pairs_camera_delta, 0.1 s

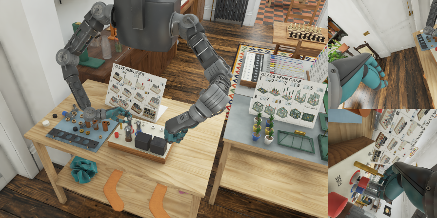R -210 63 1446, 90 42 -9, 34 -58 74, 22, tips 14 26 124, 23 63 126, 6 64 125, -10 43 55. L 37 114 883, -8 77 63, 98 -5 19, 4, tips 15 -33 124, 16 -61 125, 7 -43 74, -10 -40 66. Base. Camera 1936, 3 -77 -63

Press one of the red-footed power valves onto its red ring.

R: position x=+0 y=+2 z=+1 grip=-15 thumb thumb_x=+3 thumb_y=+39 thumb_z=-17 index index_x=-2 index_y=-20 index_z=-8 middle middle_x=-1 middle_y=-20 middle_z=-10 ring ring_x=+0 ring_y=+0 ring_z=+0 | L: position x=+0 y=+0 z=+0 grip=+1 thumb thumb_x=+0 thumb_y=+0 thumb_z=+0 index index_x=-1 index_y=+1 index_z=+0 middle middle_x=+0 middle_y=+0 middle_z=+0 ring ring_x=+0 ring_y=+0 ring_z=+0 | base forward=+0 left=+0 turn_left=+0.0
